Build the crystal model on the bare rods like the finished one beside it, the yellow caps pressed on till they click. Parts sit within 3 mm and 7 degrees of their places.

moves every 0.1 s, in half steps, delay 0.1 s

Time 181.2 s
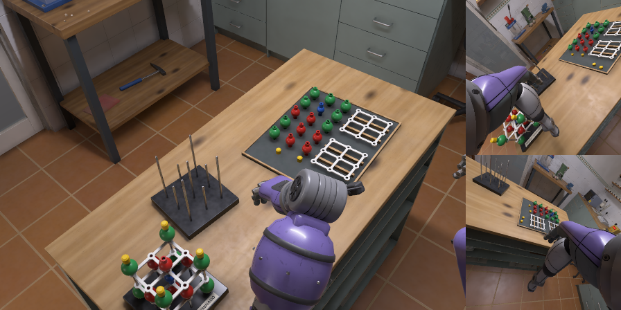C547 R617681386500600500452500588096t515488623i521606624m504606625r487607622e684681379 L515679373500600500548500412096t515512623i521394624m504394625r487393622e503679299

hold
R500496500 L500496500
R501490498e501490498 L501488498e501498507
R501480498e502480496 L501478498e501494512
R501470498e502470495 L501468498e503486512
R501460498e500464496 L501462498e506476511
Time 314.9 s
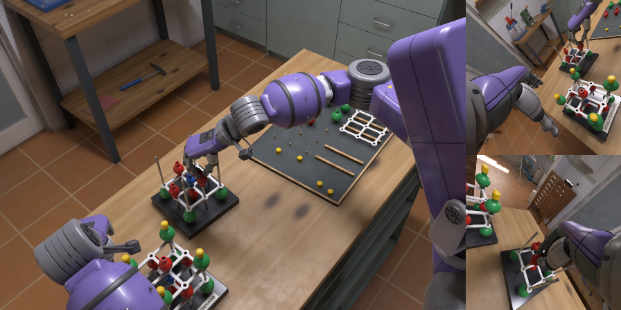C547 R468702424490599506401489505003t514537624i524555625m507555626r490543556e567658448 L432677352500600500530500405096t515512623i521394624m504394625r487393622e486661285

R500522500
R500526500
R500534500
R500542500
R501540498
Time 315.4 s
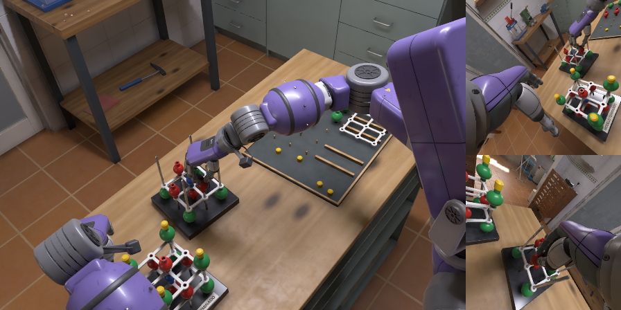C547 R468710424490599506401489505003t514537624i524555625m507555626r490543556e567661448 L432677352500600500530500405096t515512623i521394624m504394625r487393622e486661285

R500528500t501506498
R500516500
R500506500
hold
hold
Rt500505499i499498500
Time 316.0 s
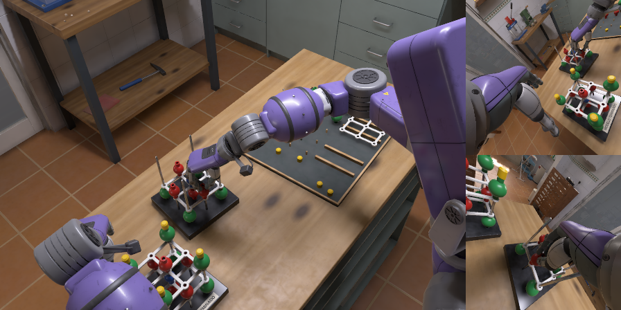C547 R468714424489599506401489505003t515537624i524555625m507555625r490543556e567663448 L432677352500600500530500405096t515512623i521394624m504394625r487393622e486661285

Rt500502500i500499500m500499500
Rt500499500i500501500m500501500
Rt500499500m500502500
Rt500498500i500502500m500502500
Rt500498500i500503500m500503500
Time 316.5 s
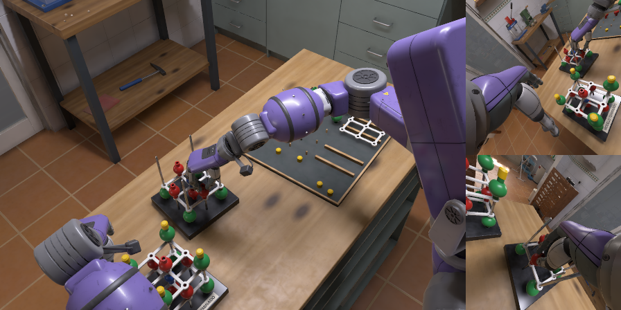C547 R468714424490599506401489505006t515535624i524557625m507557626r490543556e567663448 L432677352500600500530500405096t515512623i521394624m504394625r487393622e486661285

Rt500494500i500506500m500508500r500499501
Ri500506500r500499505
Ri500505500r500499505
Rr500499505
Ri499501500r500499505
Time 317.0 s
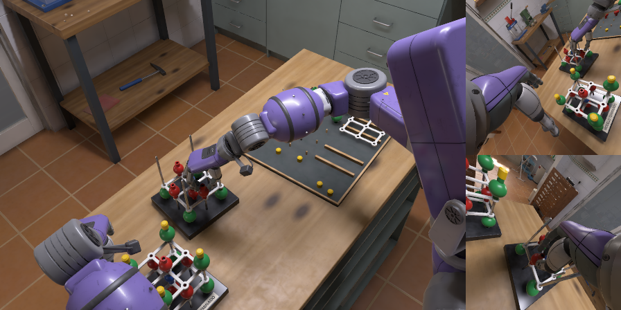C547 R468714424490599506401489505020t515529624i524564625m507565626r490542561e567663448 L432677352500600500530500405096t515512623i521394624m504394625r487393622e486661285

Rr500499504
Rr500499503
hold
hold
R500482500t500498500i500502500m500502499e501486503
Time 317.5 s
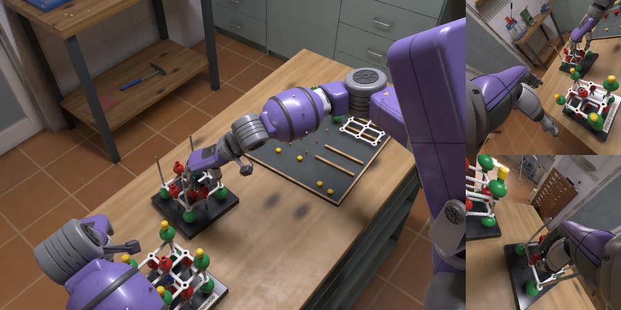C547 R468714424490599506401489505021t515529624i523564625m507565626r490540566e567663448 L432677352500600500530500405096t515512623i521394624m504394625r487393622e486661285

R500462500e501476503
R500432500m500502500
R504412502
R516410517
R533418536
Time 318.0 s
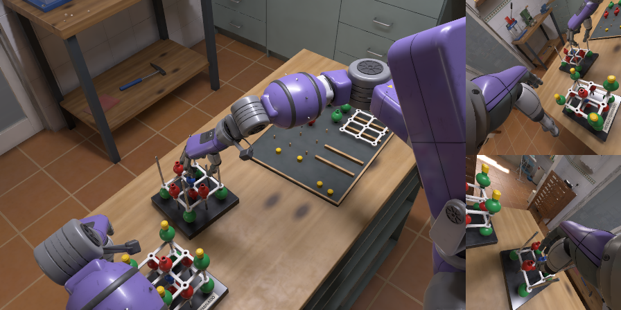C547 R469697425489599506401489505025t515527624i523566625m507567625r490540566e569656449 L432677352500600500530500405096t515512623i521394624m504394625r487393622e486661285

R554450558498502499500
R568484571
R571506577497502496500
R569514573e580496514
R566520570
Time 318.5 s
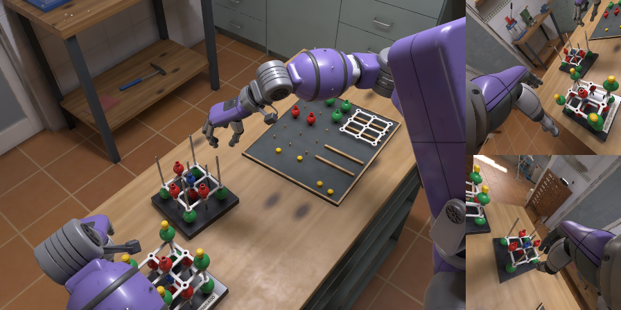C547 R486692443491599505401490506025t515527624i523566625m507567625r490540566e588653454 L432677352500600500530500405096t515512623i521394624m504394625r487393622e486661285

R563522566498502499500
R562526566
R562526566499502497500
R562528566499502497500
R561528563
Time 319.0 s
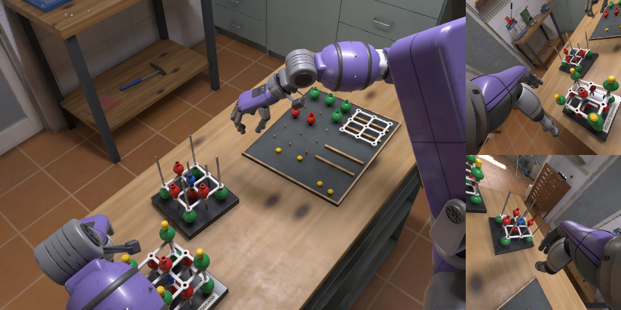C547 R503698460492600504401492508025t515527624i523566625m507567625r490540566e605654454 L432677352500600500530500405096t515512623i521394624m504394625r487393622e486661285

R560528565498502499500
R561528563
R562528564497502496500
R562526566
R560526565
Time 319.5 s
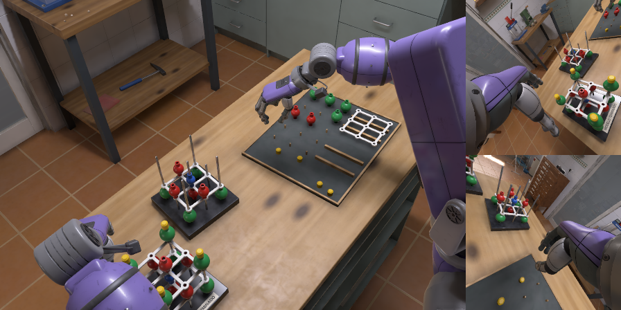C547 R520706477493600502401493509025t515527624i523566625m507567625r490540566e617654452 L432677352500600500530500405096t515512623i521394624m504394625r487393622e486661285

R559526562498502499500
R562528566
R562530566499502497500
R562528566
R561526563499500497500
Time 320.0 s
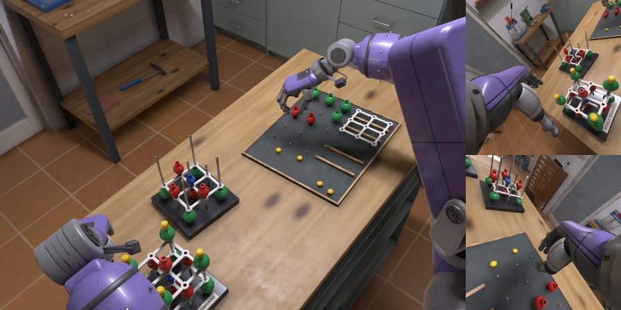C547 R536713494494600501401494511025t515527624i523566625m507567625r490540566e621653451 L432677352500600500530500405096t515512623i521394624m504394625r487393622e486661285

R561526563
R556526558499502497500
R545522549
R529514532
R516508517
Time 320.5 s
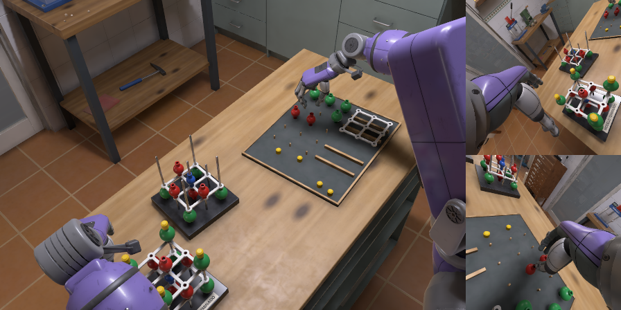C547 R549719508496600500401496512025t515527624i523566625m507567625r490540566e619654452 L432677352500600500530500405096t515512623i521394624m504394625r487393622e486661285

hold
hold
hold
R498512499
R498528499
R498544499
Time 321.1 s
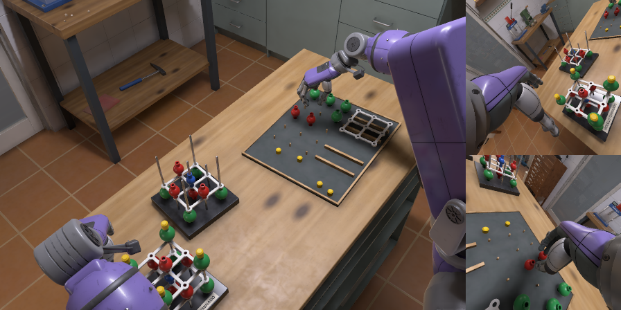C547 R549721508496600500401496512025t515527624i523566625m507567625r490540566e618655452 L432677352500600500530500405096t515512623i521394624m504394625r487393622e486661285

R500552500
R500544500
R500534500
R502518501
hold
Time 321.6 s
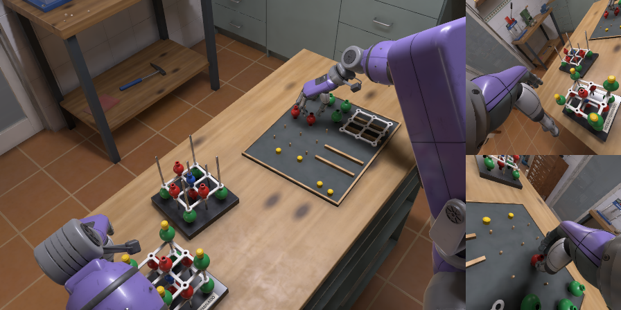C547 R549731509496600501401496512025t515527624i523566625m507567625r490540566e615658453 L432677352500600500530500405096t515512623i521394624m504394625r487393622e486661285

hold
hold
Rt500505500i500496500m500495500
hold
Ri500496500m500495500
Rt500504500i500496500m500495500
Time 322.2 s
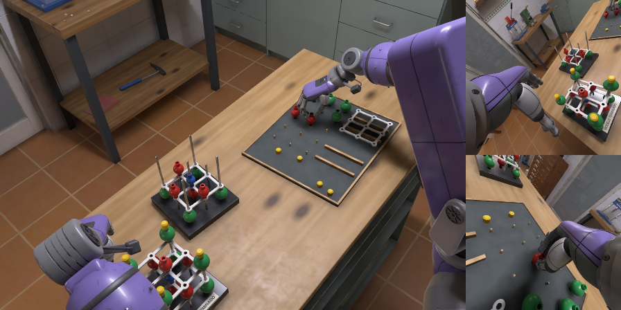C547 R549732509496600501401496512016t515531624i523563625m507562625r490540566e615658453 L432677352500600500530500405096t515512623i521394624m504394625r487393622e486661285

Ri500496500m500495500
Rt500504500i500496500m500494500
Rt500504500i500496500m500494500
Rt500502500i500496500m500499499
Rt500499500i500495500
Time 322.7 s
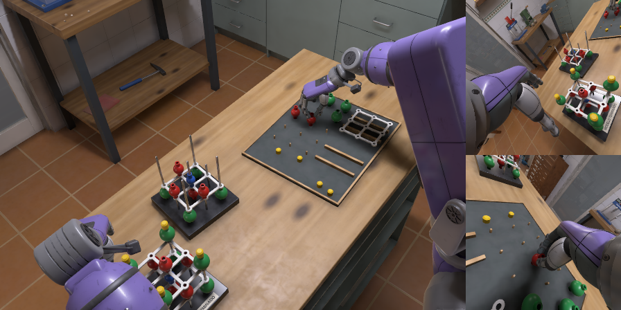C547 R549731509496600501401496512007t515534625i524557625m507557626r490540566e615658453 L432677352500600500530500405096t515512623i521394624m504394625r487393622e486661285

Ri500495500
Rt500504499i500500499m500497500
Rt501510498i499499499m499496499r500500498
Rt501511497m499495499r500500497
Ri499497499m499495498
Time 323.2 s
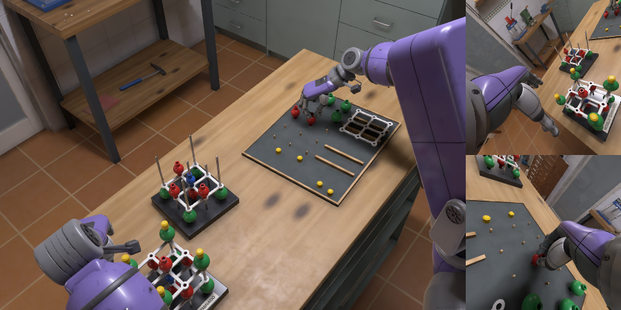C547 R549731509496600501401496512005t515536624i523555625m506557626r490540564e615658453 L432677352500600500530500405096t515512623i521394624m504394625r487393622e486661285

R500492500t501508497m500494497r500500497
R500478500m500493497r500500497
R498454499t500508498
R495428496i499496499r500501497
R481418484
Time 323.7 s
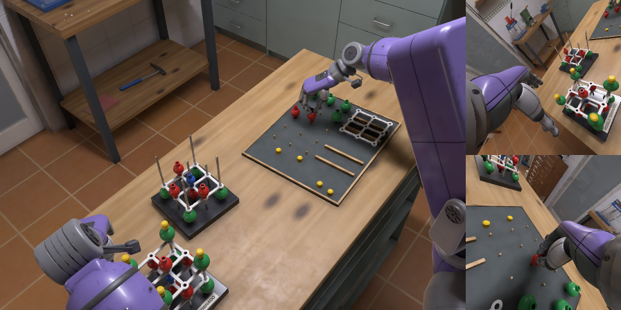C547 R549722508496600501401496511004t516536624i523555625m506556625r490540560e618655452 L432677352500600500530500405096t515512623i521394624m504394625r487393622e486661285

R457426466t499507498i500497499m500495498r500501497
R438444450
R428456443
R423464438t499508497m500495497r500501499
R422468436t499507497
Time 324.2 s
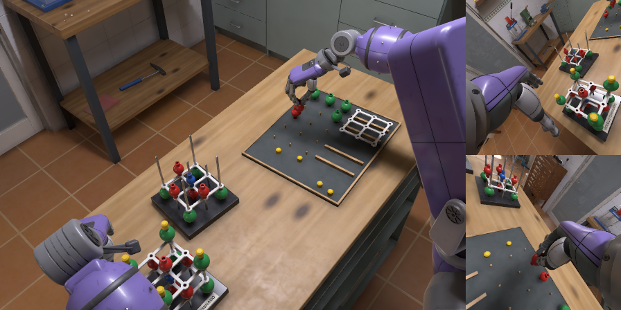C547 R533708495496600501401496512004t516537624i524554625m506556626r490542557e618653452 L432677352500600500530500405096t515512623i521394624m504394625r487393622e486661285

R422468436499502502500t499508497r500501499
R422466436t499509497i499497498m499494497r500501499
R421466435t498507498i499498499m499495498
R422468437t498508498
R423468438t499506499e443498508
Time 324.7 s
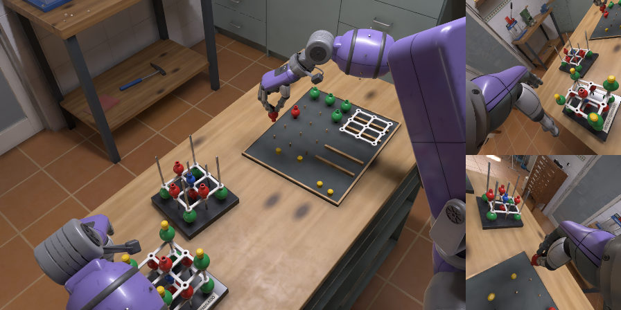C547 R512699478496600501401495512003t515537624i524555625m506556625r490543556e609655454 L432677352500600500530500405096t515512623i521394624m504394625r487393622e486661285

R423468438t499506498
R423466438
R421468435
R424466436500502500500
R421466435
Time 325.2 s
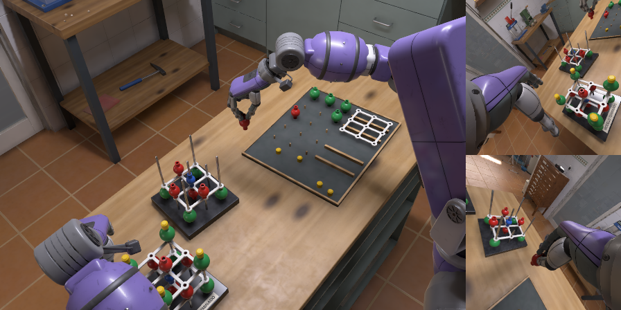C547 R491690462496600500401496513003t515537624i524555625m506556625r490543556e591655454 L432677352500600500530500405096t515512623i521394624m504394625r487393622e486660285

R423468438e426488488
R422466436
R427480440
R437510447
R454542462
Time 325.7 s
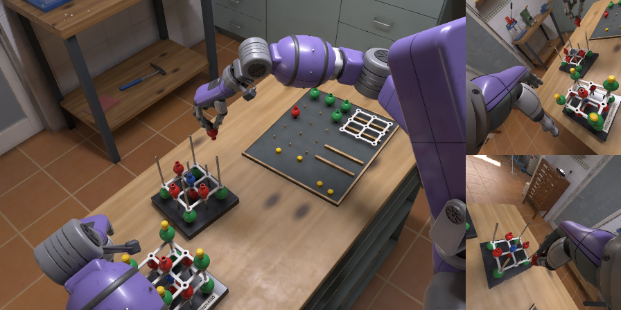C547 R472685446496600500401496513003t515537624i524555625m506556625r490543556e571653450 L432677352500600500530500405096t515512623i521394624m504394625r487393622e486661285

R479566483
R495572497
R502556501
R502534501
R500514500e504498502
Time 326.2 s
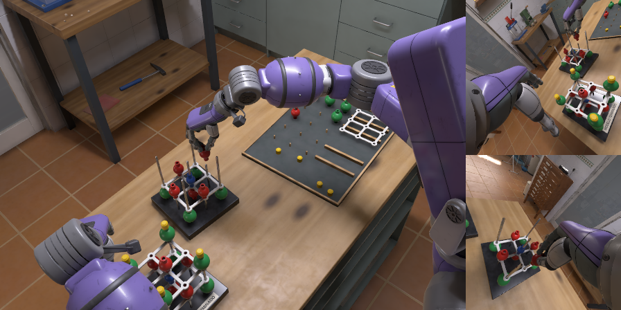C547 R469699443496600500401496513003t515537624i524555625m506556625r490543556e569659449 L432677352500600500530500405096t515512623i521394624m504394625r487393622e486661285

hold
hold
hold
hold
R500500500501500503500
R501502498503496504500
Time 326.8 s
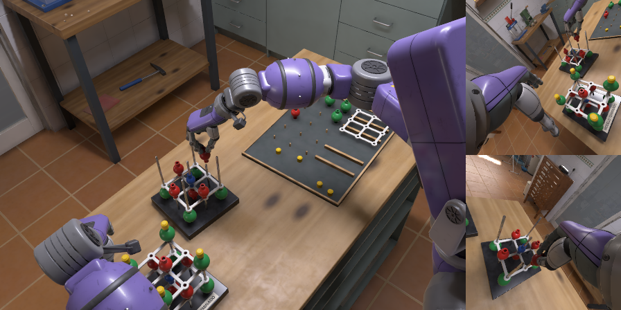C547 R469700443495600501401495513003t515537624i524555625m506556625r490543556e570658449 L432677352500600500530500405096t515512623i521394624m504394625r487393622e486661285

R504504497504494506500
R502506496505492509500
R501506498505492507500
R500506500505494504500
R500510500501498503500
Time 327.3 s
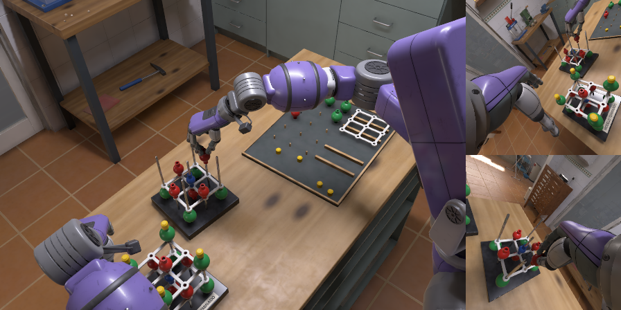C547 R469701443489599504401489507003t515537624i524555625m506556625r490543556e572659450 L432677352500600500530500405096t515512623i521394624m504394625r487393622e486661285

R501516498
R501522498
R500526500
R500536500
R500542500
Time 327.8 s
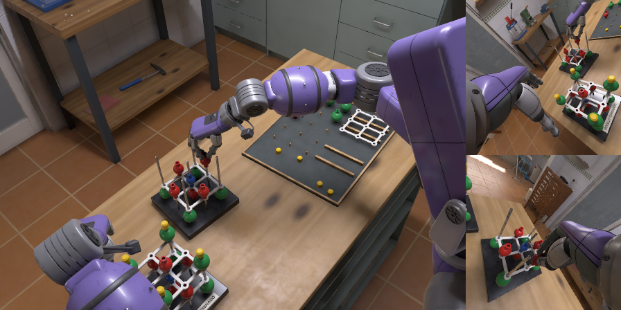C547 R469708443489599504401488507003t515537624i524555625m506556625r490543556e573662450 L432677352500600500530500405096t515512623i521394624m504394625r487393622e486661285

R500538500
R500530500
R500516500
hold
hold
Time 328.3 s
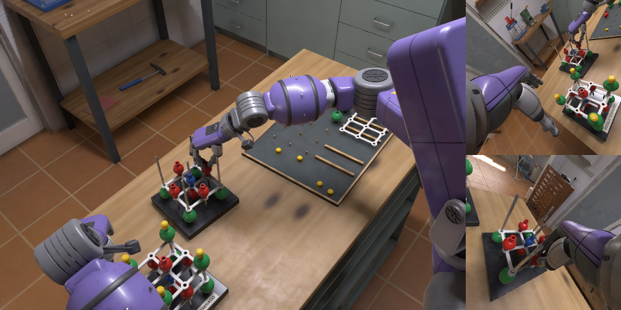C547 R469714443489599504401488507003t515537624i524555625m506556625r490543556e573665450 L432677352500600500530500405096t515512623i521394624m504394625r487393622e486661285

Rt499504499m500496498
Rt500501500i500499500m500498500
Rt500499500i500501500m500501500
Rt500499500i500502500
Rt500498500i500502500m500502500
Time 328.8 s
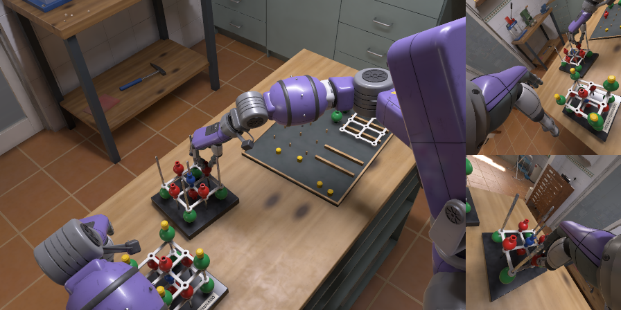C547 R469714443489599504401488507006t515535624i524555625m506557626r490543556e573665450 L432677352500600500530500405096t515512623i521394624m504394625r487393622e486661285

Rt500498500i500503500m500503500
Rt500495500i500507500m500507500r500499502
Ri500507500r500499505
Rt500496500r500497506
Rr500498506
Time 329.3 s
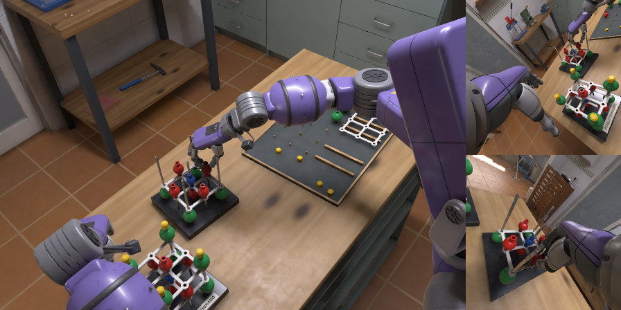C547 R469714443489599504401488507018t515530624i524563625m506564626r490542559e573665450 L432677352500600500530500405096t515512623i521394624m504394625r487393622e486661285

Ri500501500r500499505
Rr500500504
hold
hold
R500484500t500502500m501498499
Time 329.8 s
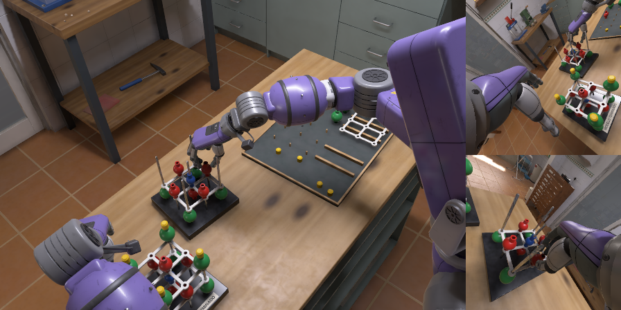C547 R469714443489599504401488507021t515529624i524564625m506565626r490540566e573665450 L432677352500600500530500405096t515512623i521394624m504394625r487393622e486661285

R500464500t501508498i500498499m500496498r500500499
R500436500t500502499i500501500m500499499r501500500
R504416502t500507498i499497499m500497499r500500499e500462504
R516414508500510500500t501511497i499494499m500495498r500500497
R535430515500520500500t502517494i499491498m500492497
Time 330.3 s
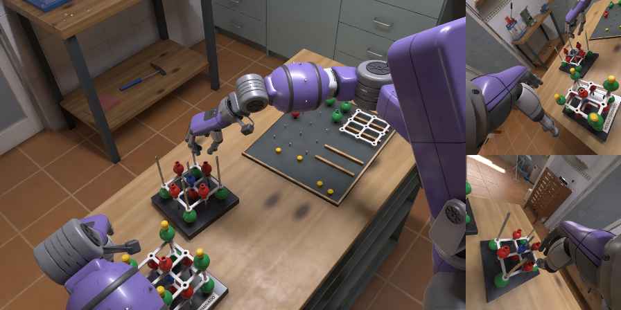C547 R470697444489599505401488509007t516538622i523561624m506560624r490540564e574658451 L432677352500600500530500405096t515512623i521394624m504394625r487393622e486661285

R551466523498528499500t501512496r500500497
R559496529499534497500t499487504i501505502m500506503r500500503
R561518530499536497500
R563520531498538499500
R563520531498538499500
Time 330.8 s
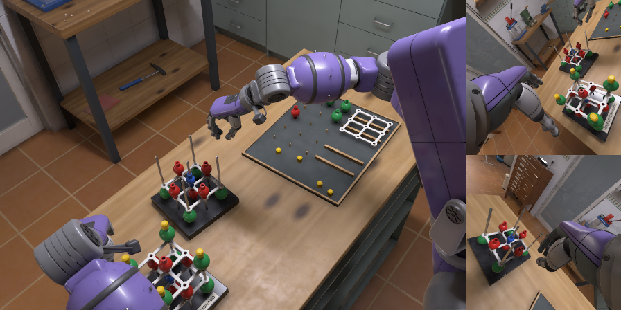C547 R486695451491599507409489539015t515532624i524562625m506563625r490540566e586656454 L432677352500600500530500405096t515512623i521394624m504394625r487393622e486661285

R563520531501536498500
R563522531499536497500
R564522529498538499500
R564520529498538499500
R563520531498536499500
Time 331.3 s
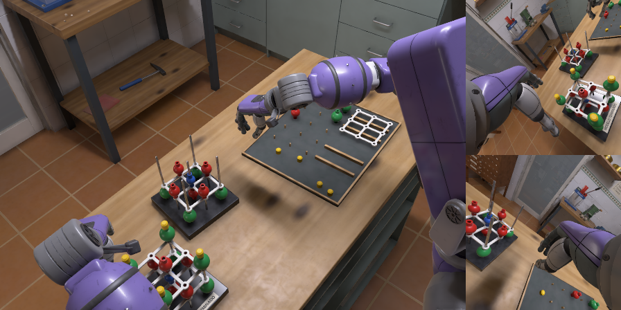C547 R503701459494599508427490568017t515531624i524563625m506563625r490540566e598657455 L432677352500600500530500405096t515512623i521394624m504394625r487393622e486661285

R563522531498536499500
R563520531498538499500
R561520530499538497500
R561520530501536498500
R564522529498536499500
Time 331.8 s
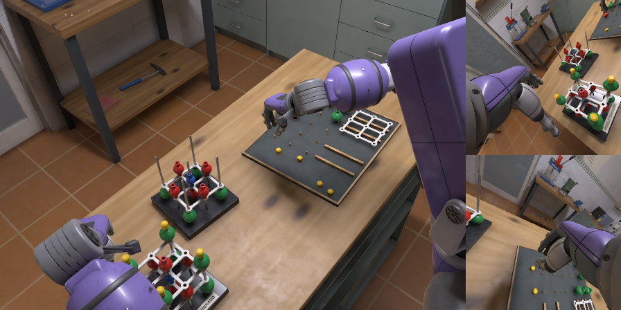C547 R520706467498600509454491588017t515531624i524563625m506563625r490540566e608656454 L432677352500600500530500405096t515512623i521394624m504394625r487393622e486661285

R565520532498538499500
R565520532498538499500
R563520531500536500500
R563522531500536500500
R561520530498536499500
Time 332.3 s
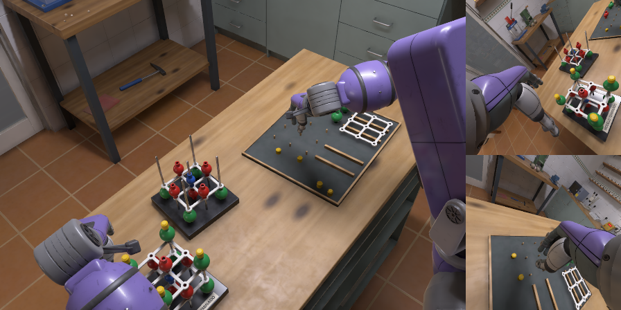C547 R537712475500600508487492599017t515531624i524563625m506563625r490540566e616655453 L432677352500600500530500405096t515512623i521394624m504394625r487393622e486661285

R563520531498538499500
R563520531500538500500
R563520531500538500500
R563522531497536501500
R563520531497536501500
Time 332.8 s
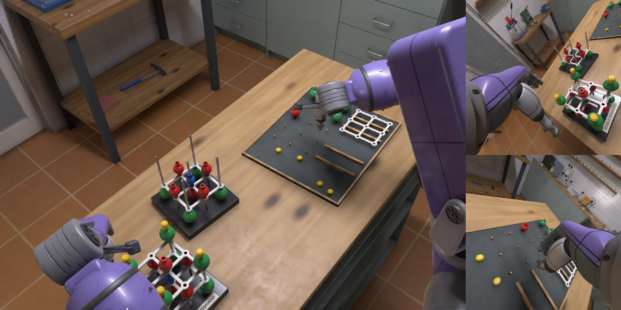C547 R554717483502600506521494597017t515531624i524563625m506563625r490540566e622653451 L432677352500600500530500405096t515512623i521394624m504394625r487393622e486661285

R563520531500536500500
R565520532500538500500
R565520532500538500500
R562520528500536500500
R555520524500532500500
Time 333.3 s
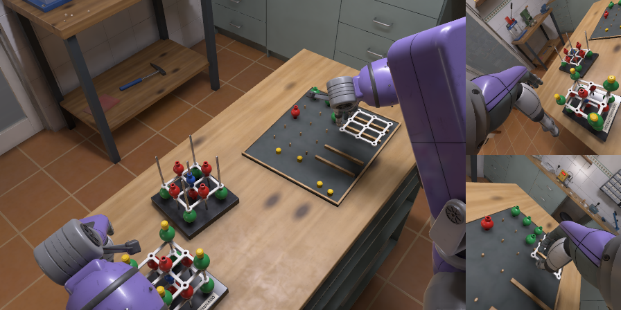C547 R571722491503600505553494585017t515531624i524563625m506563625r490540566e626651450 L432677352500600500530500405096t515512623i521394624m504394625r487393622e486661285

R541520520500524500500
R524522514500514500500
R509516504
R502506501
hold
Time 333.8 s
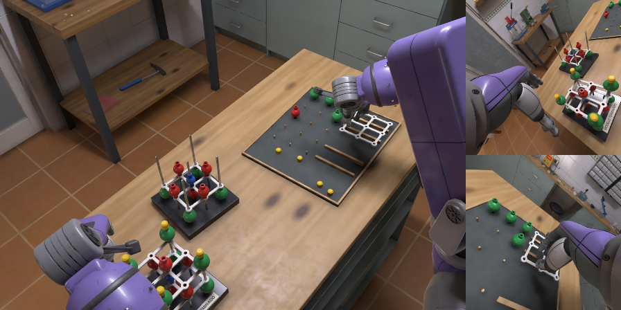C547 R577727494503600504563495578017t515531624i524563625m506563625r490540566e626651450 L432677352500600500530500405096t515512623i521394624m504394625r487393622e486661285

hold
R501512498
R504528497
R503544499
R501550498
R500546500499500502500
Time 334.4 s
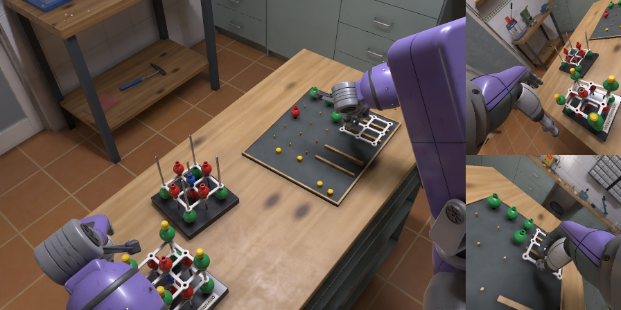C547 R578733494504600504563495578017t515531624i524563625m506563625r490540566e623653450 L432677352500600500530500405096t515512623i521394624m504394625r487393622e486661285

R500532500
R500516500
R500506500
hold
hold
Rt500505500i500495500m500495500
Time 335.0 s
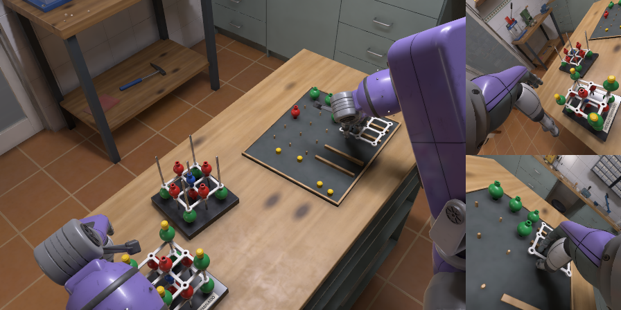C547 R578739494503600504563495578017t515531624i524563625m506563625r490540566e622655451 L432677352500600500530500405096t515512623i521394624m504394625r487393622e486661285

hold
Rt500505500i500495500m500495500
Rt499504500i500495500m500495500
Rt499504500i500495500m500495500
Rt499500500i500494500m500497500
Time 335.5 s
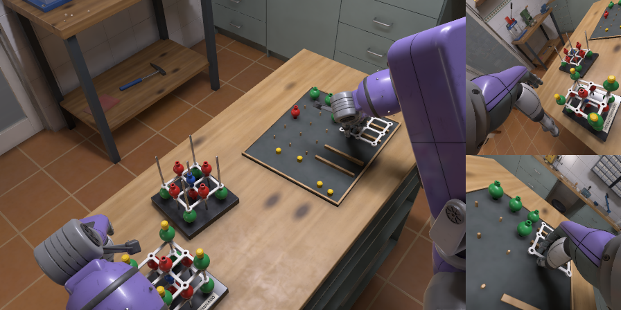C547 R578739494503600504563495578004t515536625i524556626m506556626r490540566e622655451 L432677352500600500530500405096t515512623i521394624m504394625r487393622e486661285

Rt501505499i499498499m500498499
Rt502514495i498495497m500495497r500500498
Rt503522491i498493496m499492495r500500497
Rt502522491i498491496m499491495r500500497
R500492500i498489496m499490495r500500497
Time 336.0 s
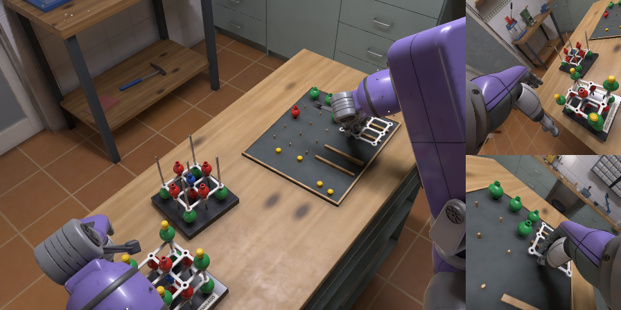C547 R578739494503600504563495578001t515539624i524555625m506555625r490540563e622655451 L432677352500600500530500405096t515512623i521394624m504394625r487393622e486661285

R500476500r500500497
R496452498500498500500r500500497
R488428497500496500500r500501497
R466422492500490500500
R438430485500480500500r500501497
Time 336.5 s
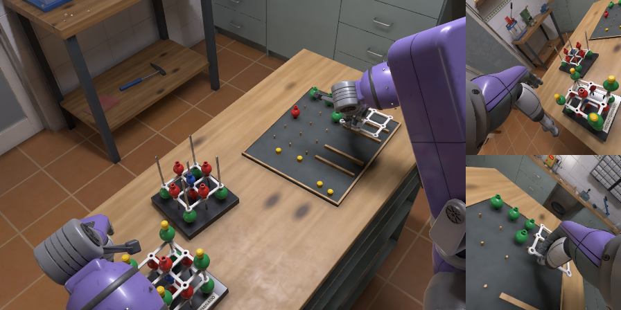C547 R575725493502600504560495580001t515539624i524555626m506555625r490541559e625651450 L432677352500600500530500405096t515512623i521394624m504394625r487393622e486661285

R415446479500474500500
R405456476501470498500
R404460473501470498500r500501499
R407462468500470500500
R407460462500470500500
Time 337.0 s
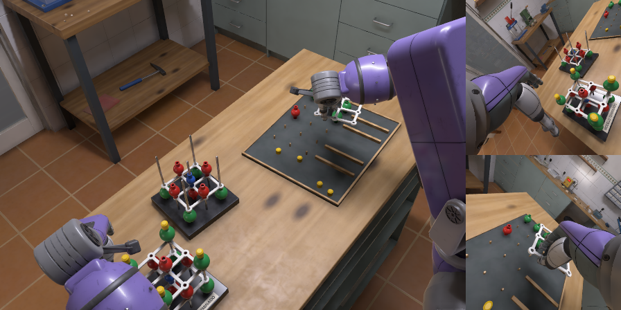C547 R551713486502600505537495593001t515539624i524555626m506555625r490542556e615655453 L432677352500600500530500405096t515512623i521394624m504394625r487393622e486661285

R408460455500470500500
R411462450500470500500e447506508
R416464444500470500500
R419460438499470502500
R423464434499470502500
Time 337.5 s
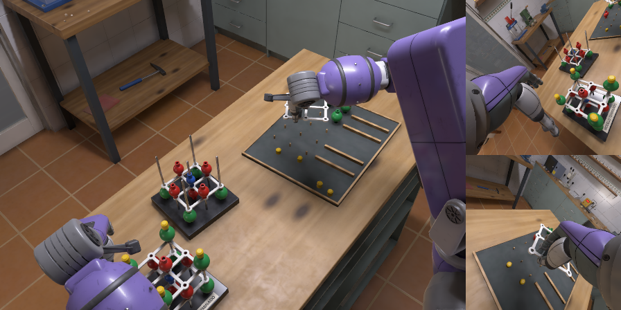C547 R527703472501600505510495599001t515539624i524555626m506555625r490543556e600658455 L432677352500600500530500405096t515512623i521394624m504394625r487393622e486661285

R428464429500472500500
R432466425500474500500
R432468425500474500500
R432468425500472500500
R432474429500474500500e434494486
